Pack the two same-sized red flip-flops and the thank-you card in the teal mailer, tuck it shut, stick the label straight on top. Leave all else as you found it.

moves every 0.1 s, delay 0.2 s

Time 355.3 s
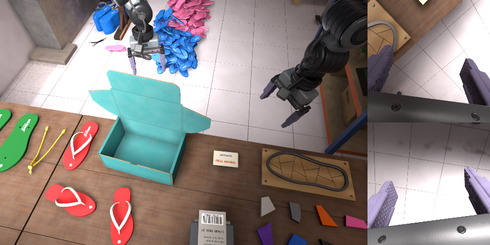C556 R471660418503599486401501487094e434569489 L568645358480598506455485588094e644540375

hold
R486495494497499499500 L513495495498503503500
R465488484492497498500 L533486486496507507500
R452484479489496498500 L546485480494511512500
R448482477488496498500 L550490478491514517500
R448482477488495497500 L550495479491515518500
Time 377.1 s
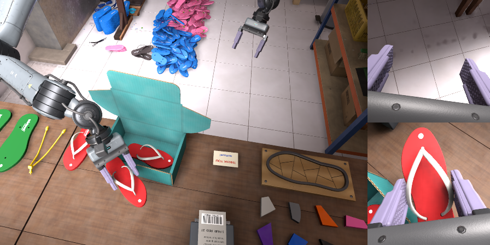C556 R461668318541577450423500436059e368618389 L569678462463577448419500558094e565584559

R518501554501469500500
R517501553501473500497
R511500534501484500500
R504500511501494499497
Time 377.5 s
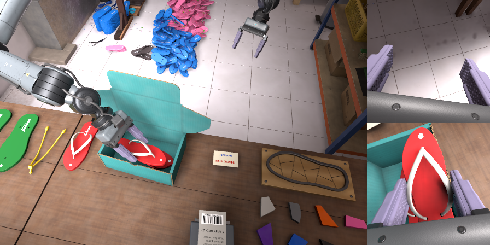C556 R469667342559577475461499408058e361615391 L568678462463577448419500558094e565584559

hold
R499500499500500500497
hold
hold
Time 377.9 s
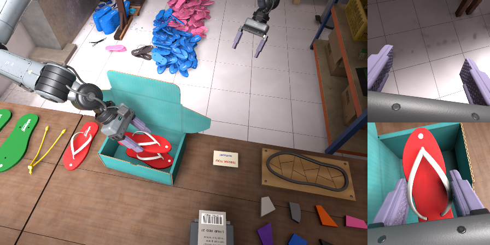C556 R471667347562576481471500404056e360615391 L568678462463577448419500558094e565584559

R502515504500500500497
R504529507500501500500
R503536508
R501534504
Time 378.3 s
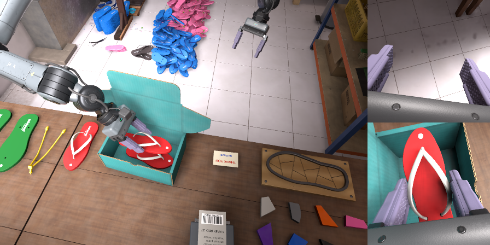C556 R471672348561577481470500405056e360616391 L568678462463577448419500558094e565584559

R500529501500500500497
R500523500
R500512500
hold
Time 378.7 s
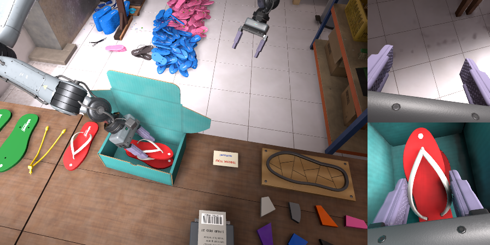C556 R472686350561577481470500405055e362622394 L568678463463577448419500558094e565584559

R499500499
hold
R500500500500500500497
hold
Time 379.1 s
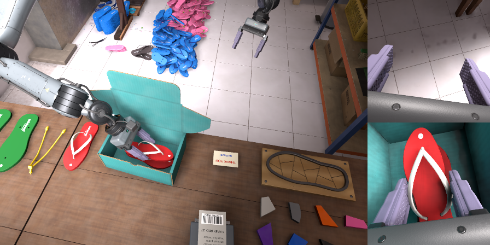C556 R472688350561577481470500405055e362623394 L568678462463577448419500558094e565584559

hold
R501500500
hold
hold
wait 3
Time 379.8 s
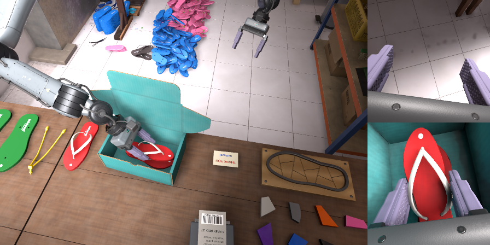C556 R472688350561577481470500405054e362623394 L569678463463577448419500558094e565584559

R500499500500500500523
hold
R500500500
hold
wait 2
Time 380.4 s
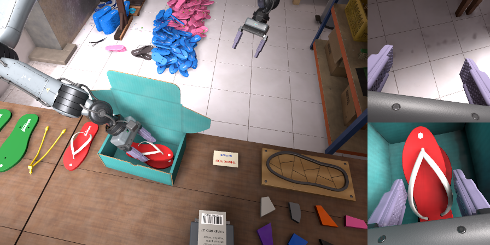C556 R472687350561577481470500405073e362623394 L569678463463577448419500558094e565584559

R499488500
R497466501
R495450498
R493447493
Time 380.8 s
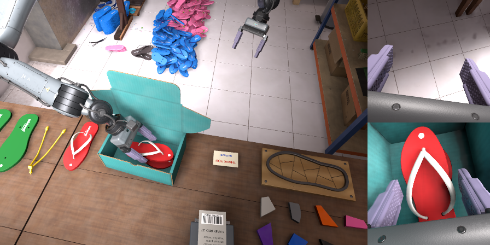C556 R472686350561577481470500405077e362622394 L569678463463577448419500558094e565584559

R490449486
R486452478500499500500
R483455471500498500500
R482456469
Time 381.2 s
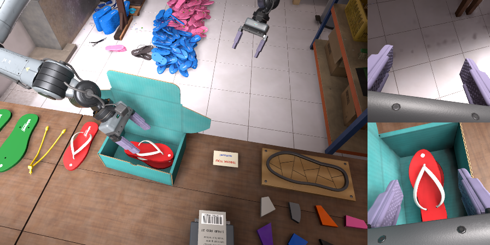C556 R469663347561577480470500405077e358613391 L569678463463577448419500558094e565584559

R486465476
R494484489
hold
hold
